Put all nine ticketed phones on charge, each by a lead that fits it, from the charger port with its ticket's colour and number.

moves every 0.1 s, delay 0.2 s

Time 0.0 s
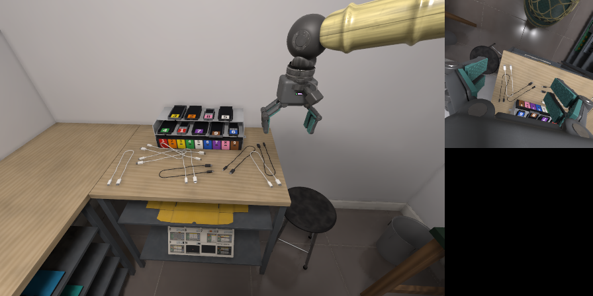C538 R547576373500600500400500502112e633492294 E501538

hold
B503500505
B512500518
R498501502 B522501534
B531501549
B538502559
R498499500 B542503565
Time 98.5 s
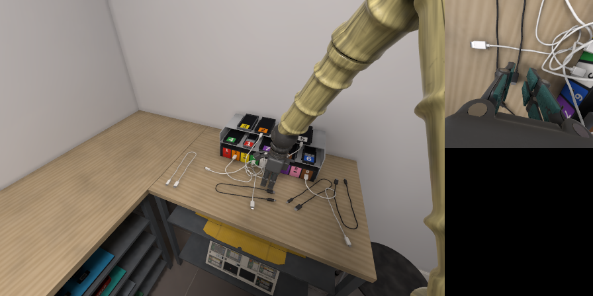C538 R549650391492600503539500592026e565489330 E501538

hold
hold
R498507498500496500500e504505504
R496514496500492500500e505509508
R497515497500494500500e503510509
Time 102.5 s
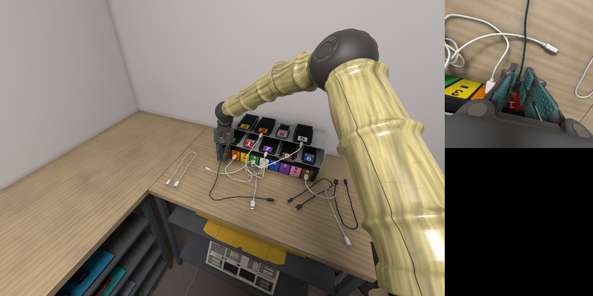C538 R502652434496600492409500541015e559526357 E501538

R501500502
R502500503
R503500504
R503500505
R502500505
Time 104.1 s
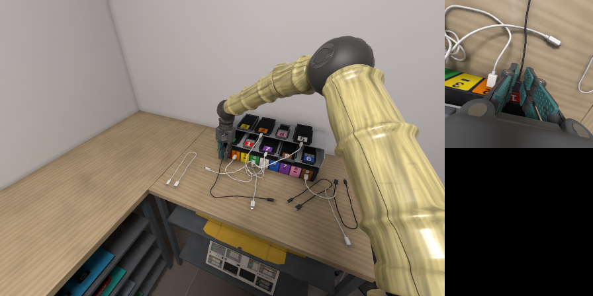C538 R504652438496599491409500540015e560530359 E501538

R500500500
R500500499
hold
hold
R501500499500500500510
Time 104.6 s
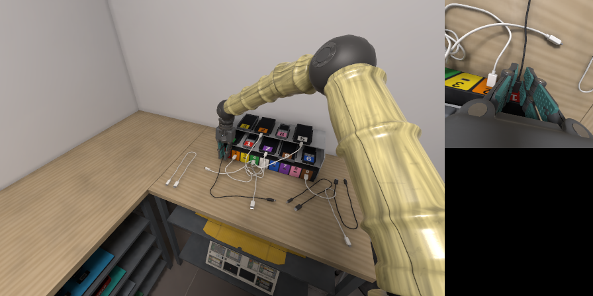C538 R504652438496600492409500541015e560529358 E501538

R501500499500500500503
R497492496
R492479490
R486475483500489499500
R482482478500471499500e502489494
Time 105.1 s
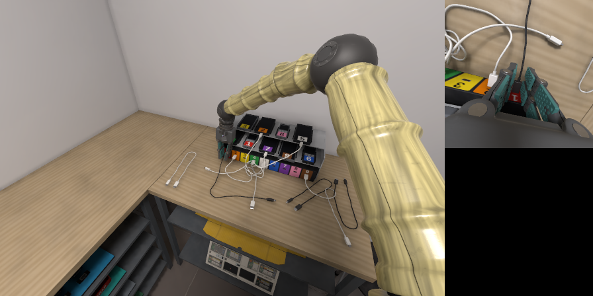C538 R504651437496600492409500540018e560528357 E501538

R482493478500459500500e506498499
R485498482500455500500e506502501
R485499484500454500500
R485500485500455500500
R485503486500455500500e503508504
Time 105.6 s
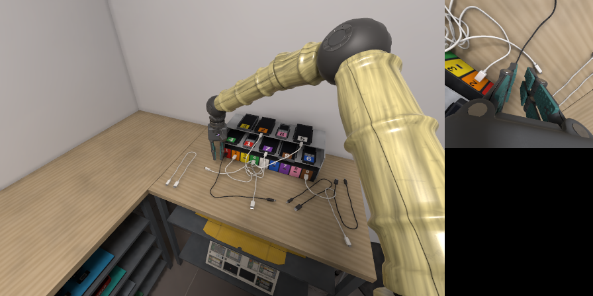C538 R495643426502600492402500478018e561523355 E501538

R485509487500456500500
R488515491499466500500
R494521496499483500500
R498520499500494500500
hold
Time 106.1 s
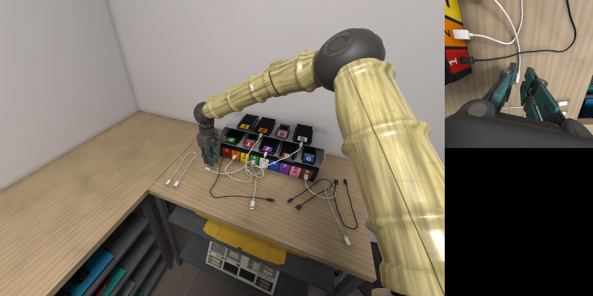C538 R488647420507600495440500420018e561527357 E501538

R500501499
R500499499
hold
hold
hold
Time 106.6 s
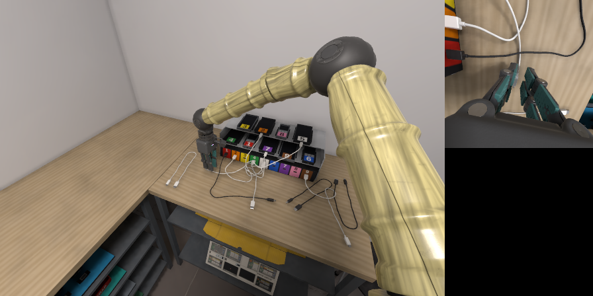C538 R488652420508600495444500417018e560529358 E501538

R500500500
hold
hold
hold
R501506500500499500500
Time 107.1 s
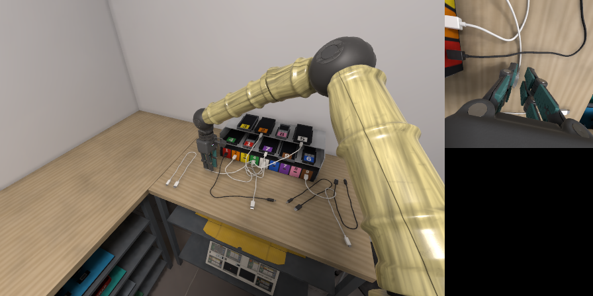C538 R488652420507600495444500417018e560530358 E501538

R502512501500498500500e503510504
R502513501500498500500
R501511500
R500506500
R499504499
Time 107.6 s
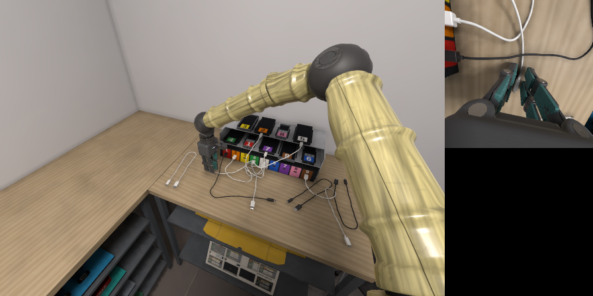C538 R488657420507600495446500416018e561533359 E501538

hold
R500501500
hold
hold
R500500500500500500482
hold
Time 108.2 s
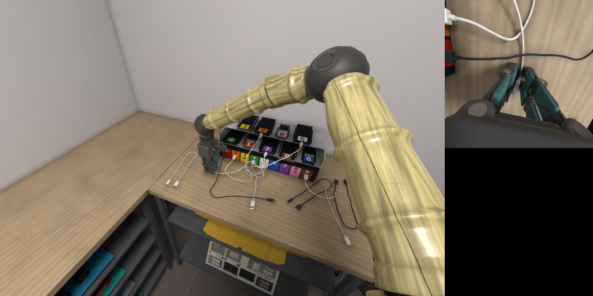C538 R488658420508600495446500416018e560534360 E501538

hold
hold
R500498499501500500500
R499492499507500496500
R498487498515500492500
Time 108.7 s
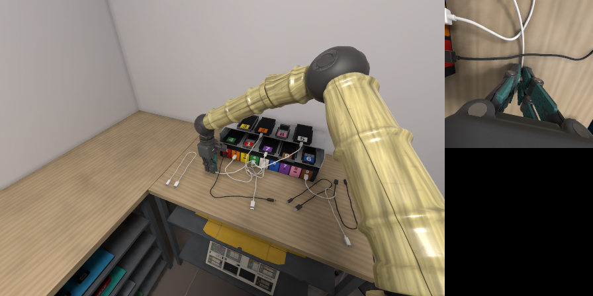C538 R488658420508600495446500416007e560534360 E501538

R496488496522500487500e449455477
R497492495526500484500e437460474
R499495496528499483500e441474478
R499496497529499483500e452490486
R499499497529499483500e459507495
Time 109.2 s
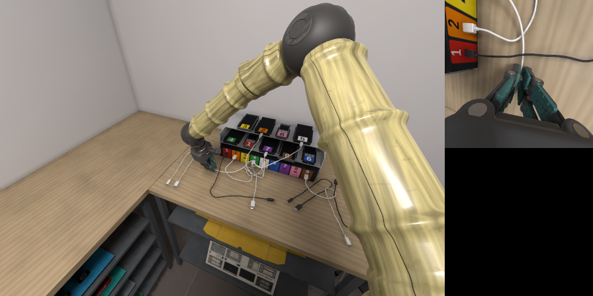C538 R488653419530589534452545425007e536515349 E501538

R498504497529499483500e465522503
R498509498528499483500e472535511
R498510499526499485500e479542515
R498507499516499491500e488530511
Re495513504
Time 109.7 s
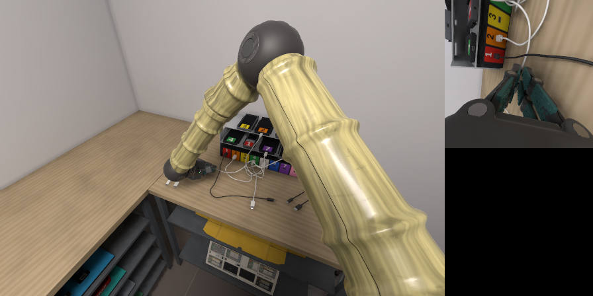C538 R487655418550549571473587458007e520527352 E501538

hold
R501500499500500500500
hold
R500501500500500500510
R500500499500500500509
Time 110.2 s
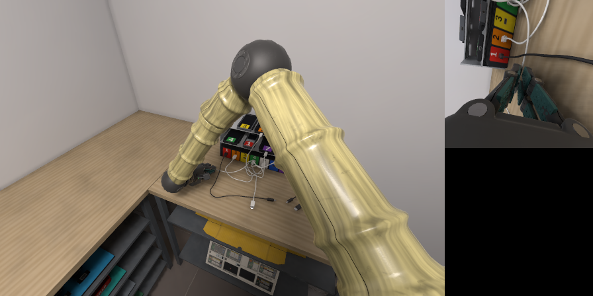C538 R487656418551544574476590463007e519530353 E501538

hold
R500500500
R499500500
R498498498e504502502
R497496495e508503504
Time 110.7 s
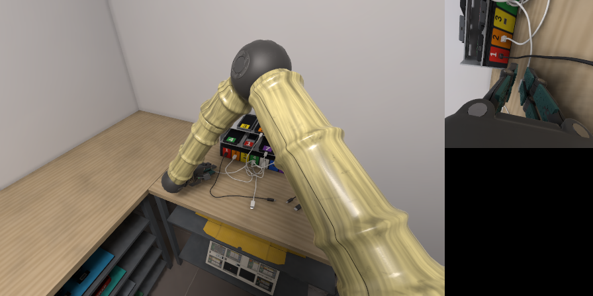C538 R487656418551544574476590463017e519530353 E501538

R495494492e513504506
R495492492498500501500e515499504
R498490497487500508500e532484501
R501489501475500516500e541467494
R504490504469500520500e542462490
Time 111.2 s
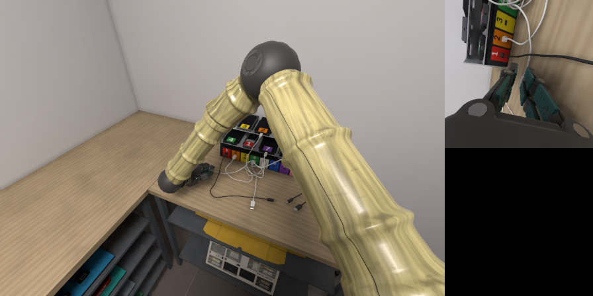C538 R485653414549552570472585456017e528528354 E501538

R504493507467500521500e543472492
R504496510467500522500e547488499
R505499511468500521500e552508508
R506499510471500520500e558527515
R505501508476500517500e551535516
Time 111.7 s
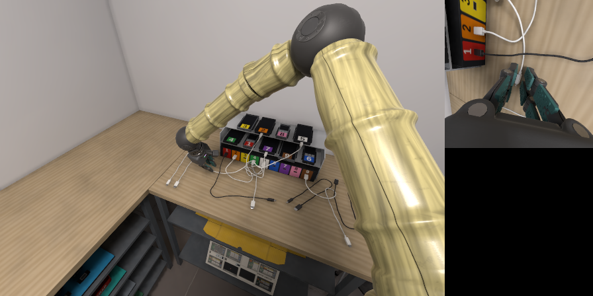C538 R487650418521595525449532420017e551519353 E501538

R504501506482500513500
R501500503490500507500
hold
R499500499
hold
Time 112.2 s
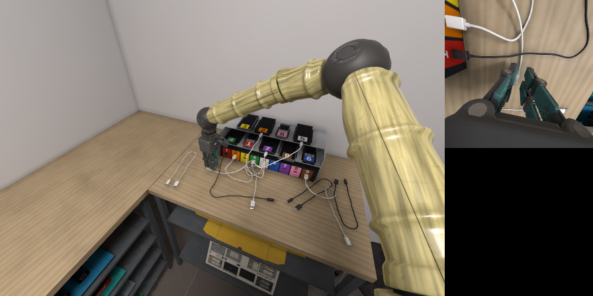C538 R488650420502600498446500416017e567531358 E501538

hold
R494488496500500500509
R486478491500497500500
R478480486500483499500
R473490483500469498500e490501501
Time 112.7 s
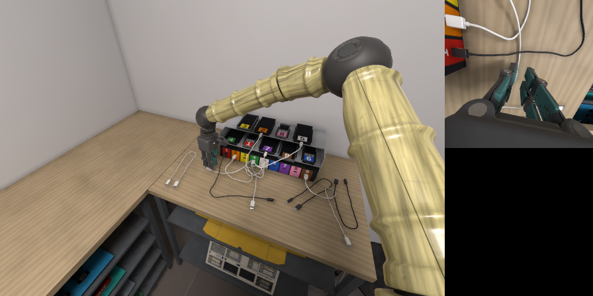C538 R486646419502600498447500415026e567528357 E501538

R473497486500461499500e492508504
R477499490500458499500e494511505
R479499491500457499500e493510505
R478500491500457499500e492511505
R477500491501457499500e492510505
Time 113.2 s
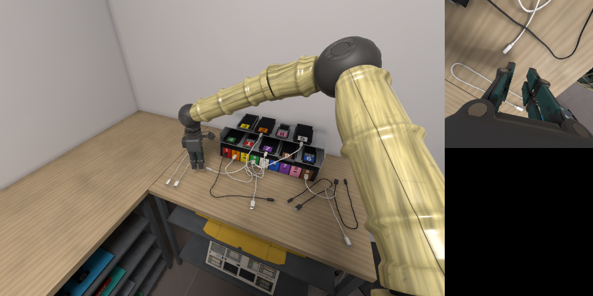C538 R474643412505600501507500400026e563530358 E501538

R476500491501457499500e492510504
R476501490501457499500e491510504
R475502489501457499500e491511504
R474507488501460500500e490513505
R475514487501466500500e489515505
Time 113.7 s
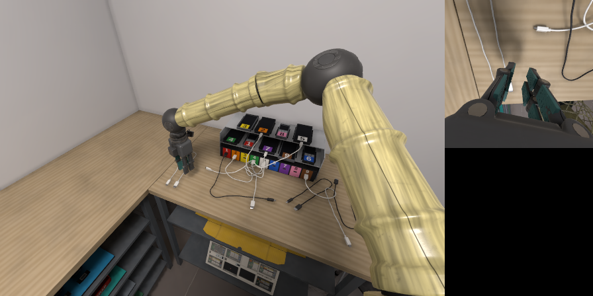C538 R461643407505600506578500438026e558535360 E501538

R484519492501479500500e490515505
R495521497501492500500
R500514499
hold
hold
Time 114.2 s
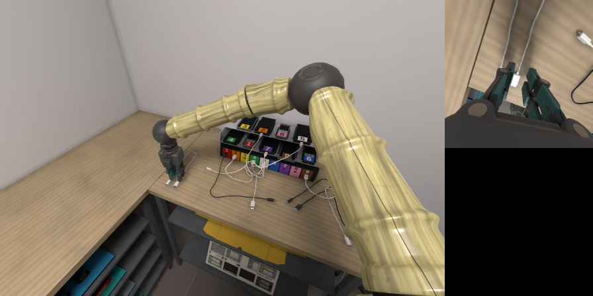C538 R453652403503600509597500475026e553542363 E501538

hold
R500507502
R500514504500501500500
R499515502
R500512501
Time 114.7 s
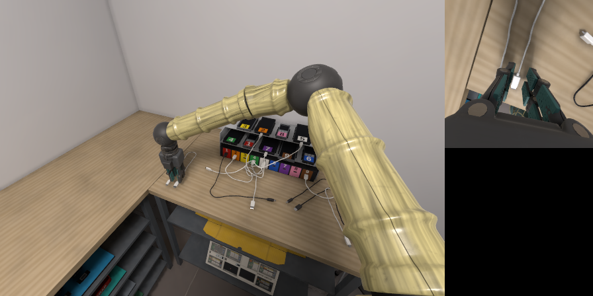C538 R452655404502600509597500474026e552544363 E501538

R500508500
R500504500
R500502500
Re502504501
hold
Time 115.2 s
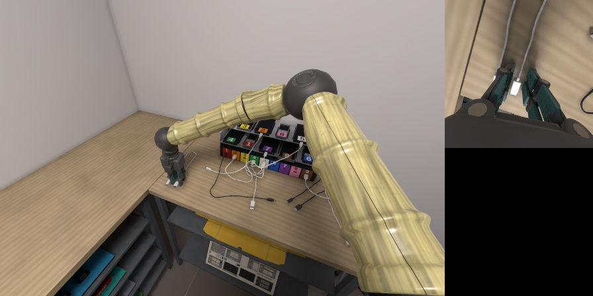C538 R452659404503600509597500474026e551546364 E501538

hold
R500502500500500500474
hold
hold
hold
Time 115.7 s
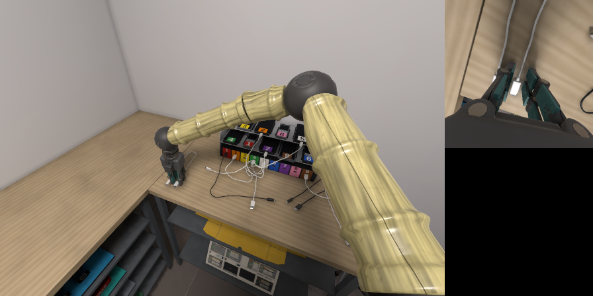C538 R452659404503600508597499474015e551547364 E501538

R500498500
R500485500
R503468501501502500500e509481495
R515454501501509500500e518472492
R527451501500518500500e525467489
R536456502499530500500e527465486
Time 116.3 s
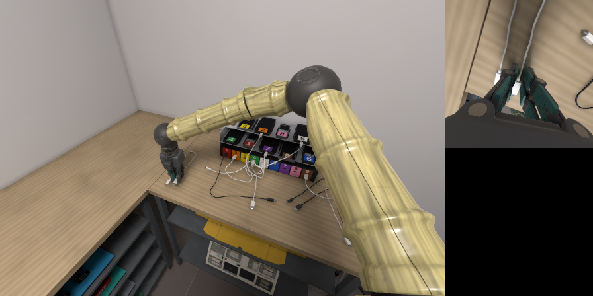C538 R454650404503600509596500471015e556540362 E501538

R540463501499540500500e526466485
R539470500499544500500e522468484
R537476499499545499500e518472485
R537481499499546499500e517475485
R537484499499545500500e517477485
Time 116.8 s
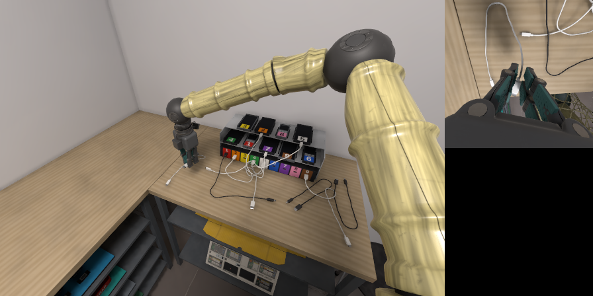C538 R473629405507600506558501419015e569522354 E501538

R537487499499546500500e517479485
R536490501499546499500e516482487
R535496504499545499500e513486489
R534500507499545499500e511488490
R532504509500545500500e509491492
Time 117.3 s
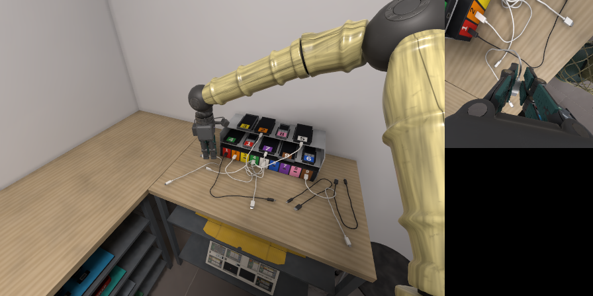C538 R493622405509600498476500403015e578511346 E501538

R530506511500545500500e507493494
R528509513500545499500e505495496
R526510515500544499500e502496497
R526513515500545500500e501498498
R525517515500544500500
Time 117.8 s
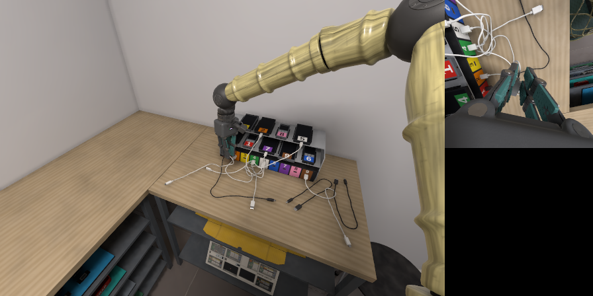C538 R510626410504600492411500454015e582508343 E501538

R523528515500543500500
R519539514500540500500e494512510
R512546512500529499500e492519514
R506543511501517499500e491522515
R504530513501508500500e494520513
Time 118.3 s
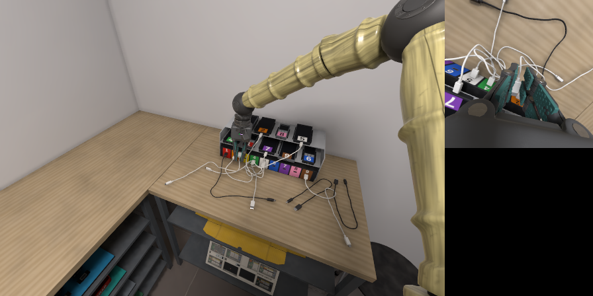C538 R521638418497600490403500526015e581510345 E501538

R506515516e499515509
R505505511e500509505
Re500503502
R499499500
hold
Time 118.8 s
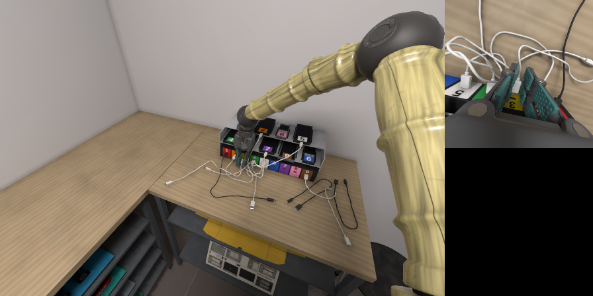C538 R525652424496600491409500541015e578520351 E501538

hold
hold
R500500501
R501499502
R501500503
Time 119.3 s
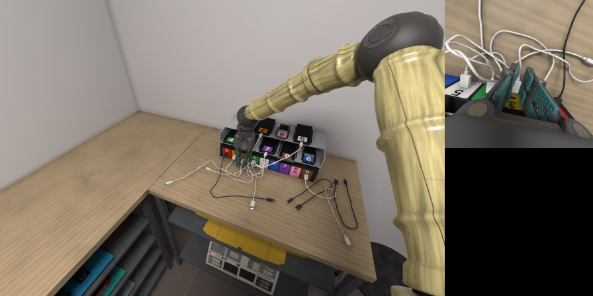C538 R525652424496600492409500541015e578520351 E501538

R502500505
R502500505
R502500505
R502500504
hold
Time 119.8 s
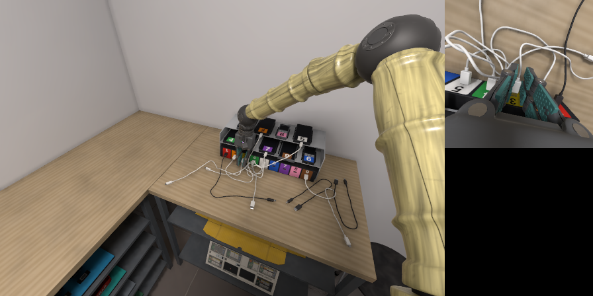C538 R525652427496600491409500541015e578521352 E501538

hold
hold
hold
hold
R503500506
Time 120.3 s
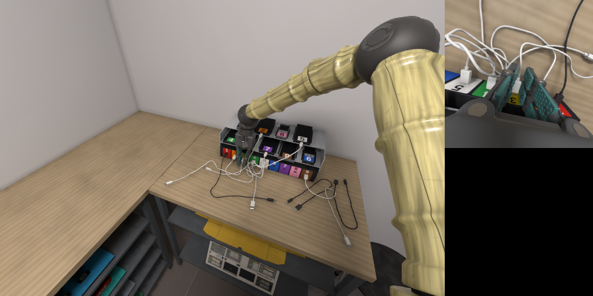C538 R526652427496600491409500541015e579521352 E501538

R504500509
R504501510
R505501510
R504501509
R503501506
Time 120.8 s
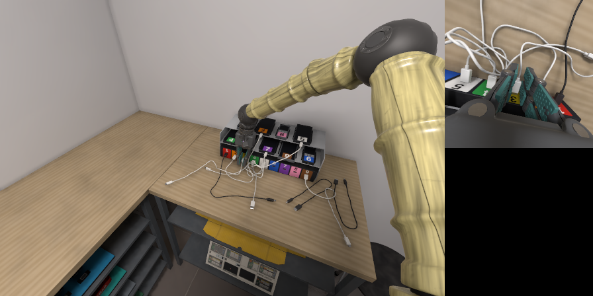C538 R526652428496599490409500541015e579523353 E501538

R502501503
R500501500
R500501499
hold
hold
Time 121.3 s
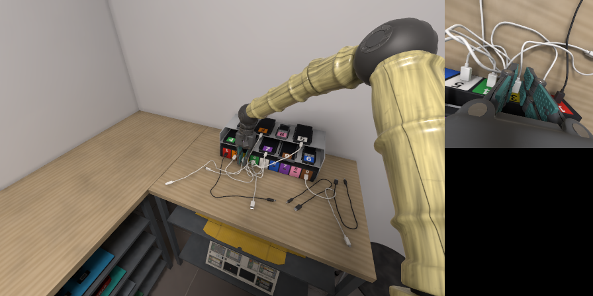C538 R526652428496600491409500541015e578522352 E501538

hold
hold
hold
hold
hold
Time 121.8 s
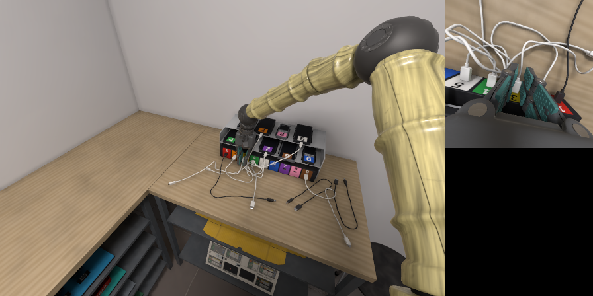C538 R526652428496600492409500541015e578521352 E501538

hold
hold
hold
hold
hold
